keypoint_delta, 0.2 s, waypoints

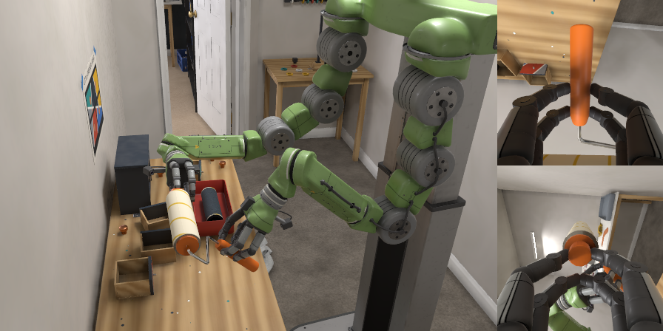R -145 605 976, 24 -1 -97, -8 100 -3, 22, tips 18 -19 146, 18 20 146, -18 5 141, -18 -5 141. L -34 699 884, -60 79 -14, 23 0 -97, 21, tips 18 18 146, 18 -19 146, -18 -18 146, -18 18 146. Base. Camera 938, 1 48 88, 100 -1 0

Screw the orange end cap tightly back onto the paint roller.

R500495499493514499511484504t500527487i499461479m500479487r500521488 L500499500496500515503500486t500477489i501534483m499536480r501463478 B500500500
